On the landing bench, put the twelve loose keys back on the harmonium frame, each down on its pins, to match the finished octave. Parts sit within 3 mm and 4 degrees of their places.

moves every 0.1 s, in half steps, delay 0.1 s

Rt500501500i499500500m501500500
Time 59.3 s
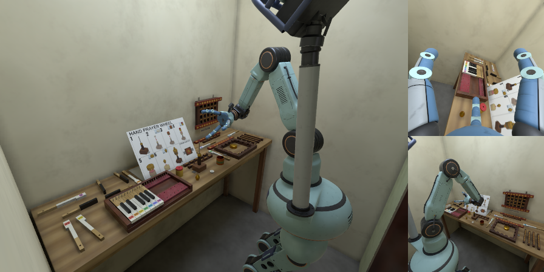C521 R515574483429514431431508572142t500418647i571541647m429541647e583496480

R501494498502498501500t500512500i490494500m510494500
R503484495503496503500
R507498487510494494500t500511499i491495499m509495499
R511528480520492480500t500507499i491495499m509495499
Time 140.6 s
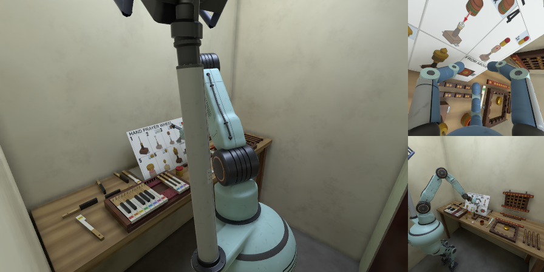C521 R477614541478563574574462555049t500467646i528516647m472516647e506505445

R593518547468508479500
R593520539461506482500
R595524533457504484500
R596524527454502486500
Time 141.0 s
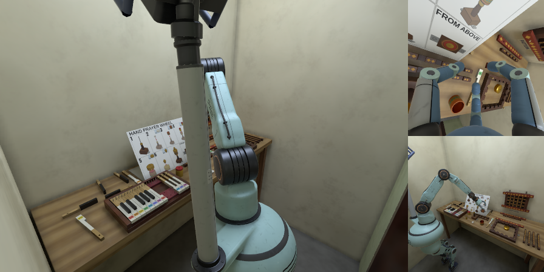C521 R497618552492581558571464560049t500467646i528516647m472516647e513509452

R595526523451502489500
R592528518453502492500
R595534517454500494500
R597544515459500498500
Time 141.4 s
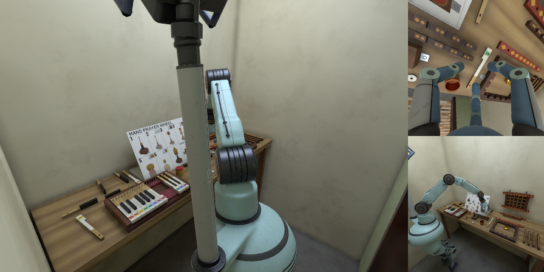C521 R518624556499597526569482570049t500467646i528516647m472516647e521521465

R593556514467502500500
R571568512479502501500
R546574508490500499500
R520558503
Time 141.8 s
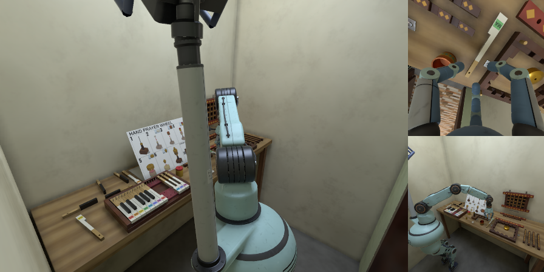C521 R537636559500600501569499572049t500467646i528516647m472516647e532542478

R506536502
R499516502
R500506500
hold
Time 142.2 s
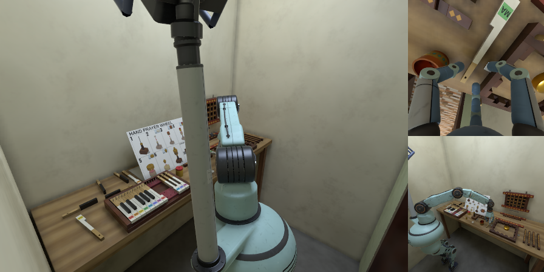C521 R540646559500600500569500572049t500467646i528516647m472516647e533549480

hold
hold
R496512501500502500500t500505500i495498500m504498500
R493526502500504500500
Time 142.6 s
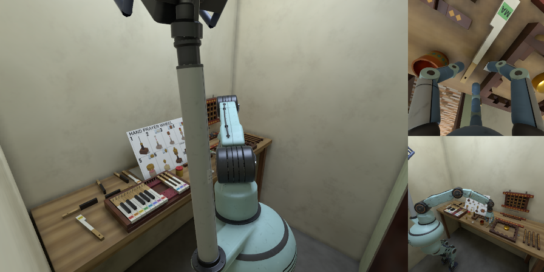C521 R540646559500600500569500572049t500467646i528516647m472516647e533549480

R495532503t500505500i495498500m504498500
R498530501t500505500i496497500m504497500
R500522500t500505500i496497500m504497500
R500514500t500505500i496497500m504498500
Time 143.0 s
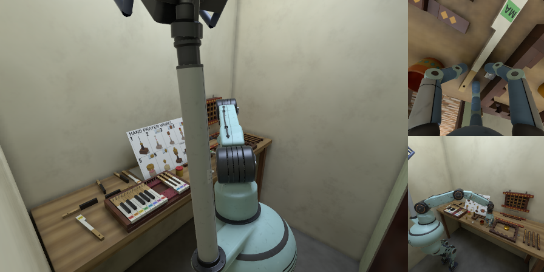C521 R539653560500600500571500571036t500474646i523513647m477513647e533553481

Rt500505500i495497500m504498500
Rt500505500i495497500m504498500
Rt500505500i495497500m504498500
Rt500505500i495497500m504497500
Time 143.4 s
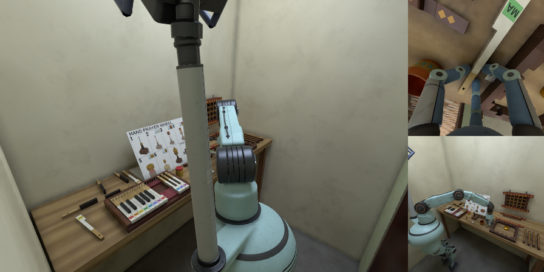C521 R539654560500600500571500571025t500480646i517510647m482511647e533554481

Rt500505500i495497500m504497500
Rt500499500i499500500m505497500
hold
Rm505496499
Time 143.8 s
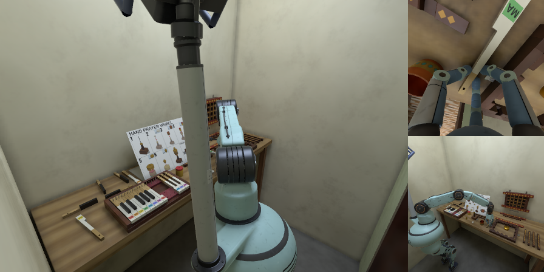C521 R539654560500600500571500571019t500481647i514509647m486509647e533554481

Rm505496499
Rt500506498i493495497m506496497
Rt500517492i481488488m517490489
Rt500526486i472483479m526484479
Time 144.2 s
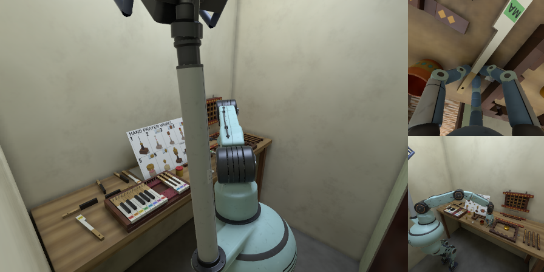C521 R539654560500600500571500571014t500481647i512507646m491507646e533554481

R500498500t500527483i475483479m524483478
R500494500t500526485i476484480m524483479
R500486500
R500480500m523483479
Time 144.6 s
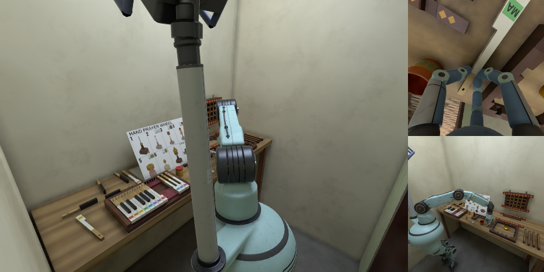C521 R539653560500600500571500571006t500483646i506507643m495506644e533554481

R500478500
R500480500
R500488500
hold
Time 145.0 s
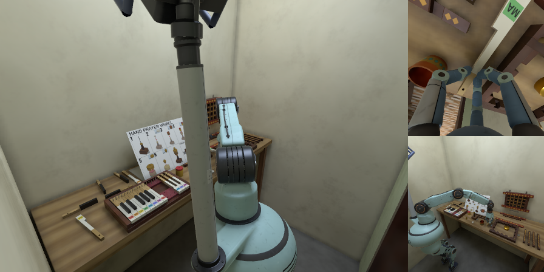C521 R539648560500600500570500571006t500483646i505507643m495506644e533551481

hold
R500488500
R498472499
R494448498500496500500
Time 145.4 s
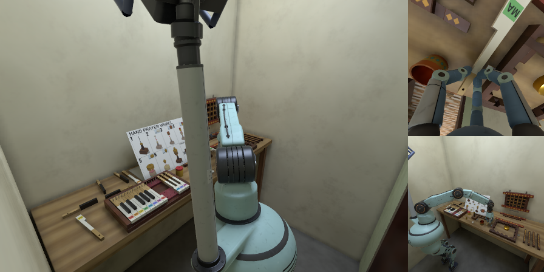C521 R539647560500600500570500571006t500483646i505507643m495506644e533550480

R486430496502490501500
R465420493508478500500
R441420487515464498500
R430432482524456494500
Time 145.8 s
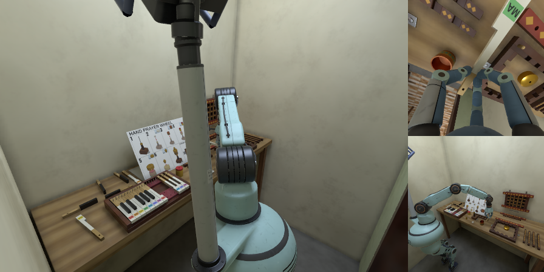C521 R533631559500600505561496579006t500483646i505507643m495506644e530539476

R428450483533454492500
R426460483537452491500
R430466484540452490500
R432470482540454490500
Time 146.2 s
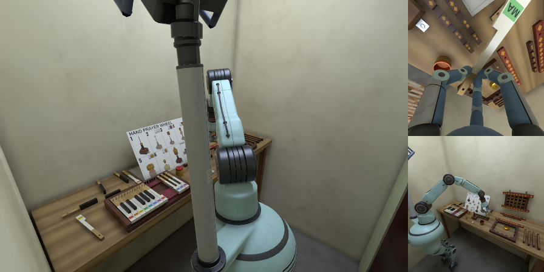C521 R517620555501595531529470591006t500483646i505507643m495506644e521519463

R431474480542456490500
R428474477542456488500
R427474472543456486500
R424476468541454484500
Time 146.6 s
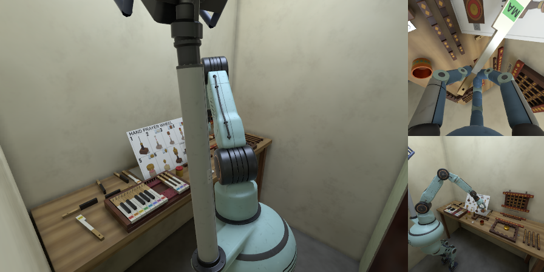C521 R502614551494581559495441581006t500483646i505507643m495507644e515507451

R418478460542452482500
R408478447541450480500
R410478439535450476500
R411482429528448472500
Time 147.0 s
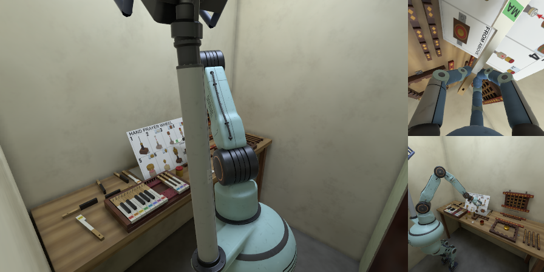C521 R483608541480562576460424551006t500483646i505507643m495507644e510502443

R415488422520450470500
R420494413509448465500
R427500408500448459500
R439504408493450457500
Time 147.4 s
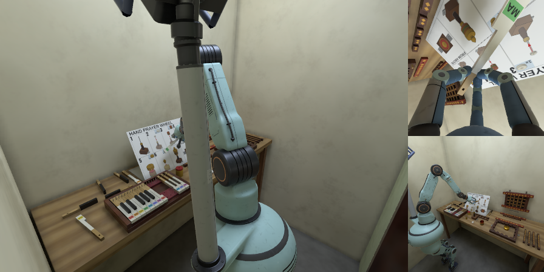C521 R467606526467558575431431524006t500483646i505507643m495506644e506498434

R450510408485450455500
R458512408479450453500
R466514408477452455500
R475516415476454457500
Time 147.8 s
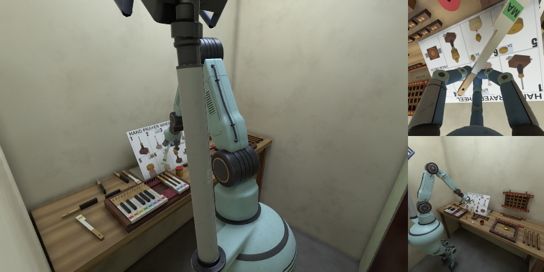C521 R454609502466578553407464494006t500483646i505507643m495506644e505493424

R480520418476454458500
R482522419473454460500
R487526416473452460500
R493532417475450462500
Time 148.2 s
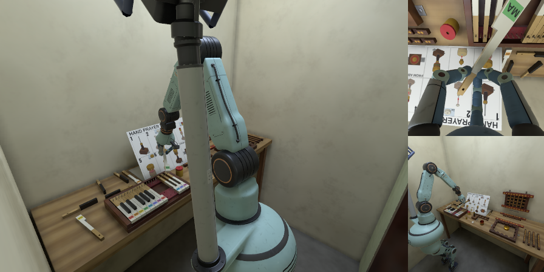C521 R450614483478594528407489464006t500483646i505507643m495506644e504492421

R495542418476448467500
R496560427482452475500
R497574441488458482500
R496576462492472492500
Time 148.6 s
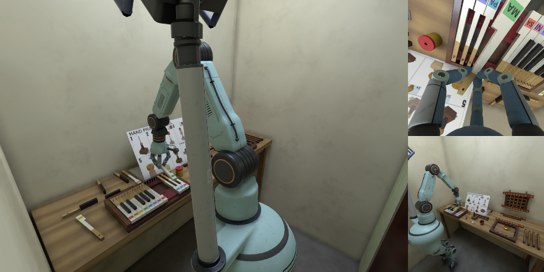C521 R450625466494599509426502433006t500483646i505507643m495506644e496496423

R497570481495488497500
R500550494498496499500
R500530500
R500514500
